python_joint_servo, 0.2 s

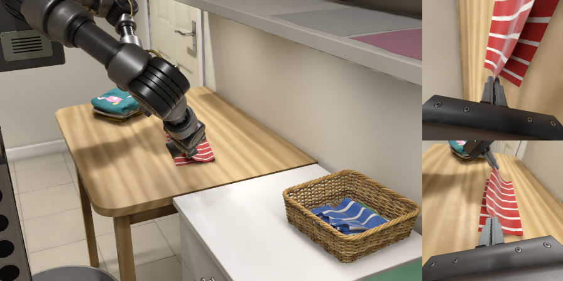R joints 51 53 -105 98 -1 11 -158, 447 -185 67, 25 81 -53, 93 -5 36, 2. L joints 71 13 -125 104 -32 -69 55, 510 75 69, 69 -12 -71, -69 19 -70, 2. Torso joints 864. Camera -36 -1467 691, 37 83 -40, 91 -42 -2
right.servo_j([0.898, 0.924, -1.829, 1.707, -0.016, 0.200, -2.762])
right.gripper.move(0.002)
left.servo_j([1.245, 0.235, -2.173, 1.811, -0.561, -1.204, 0.966])
left.gripper.move(0.002)
torso.move(0.864)

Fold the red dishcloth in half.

right.servo_j([0.883, 0.907, -1.849, 1.694, -0.013, 0.189, -2.823])
right.gripper.move(0.000)
left.servo_j([1.242, 0.210, -2.267, 1.793, -0.449, -1.205, 0.956])
left.gripper.move(0.000)
